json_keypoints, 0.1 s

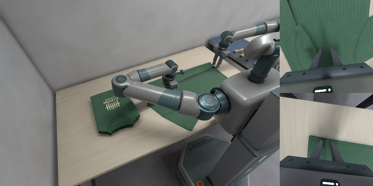R 528 -270 45, 7 0 -100, -100 0 -7, 35. L 416 237 30, 3 0 -100, -100 0 -3, 35. Base. Camera -280 659 897, 67 -20 -72, -37 -93 -9
{"right": {"points": [519.6, -270.2, 164.8, 555.4, -269.8, 47.0, 500.6, -270.0, 43.1]}, "left": {"points": [412.1, 236.7, 150.2, 388.2, 237.0, 29.4, 442.8, 237.2, 31.0]}, "base": [0.0, 0.0, 0.000]}

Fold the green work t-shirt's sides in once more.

{"right": {"points": [512.9, -269.2, 177.2, 541.0, -269.3, 57.4, 486.1, -269.6, 57.1]}, "left": {"points": [391.5, 236.0, 158.5, 364.2, 236.2, 38.5, 418.8, 236.4, 38.5]}, "base": [0.0, -0.1, 0.000]}
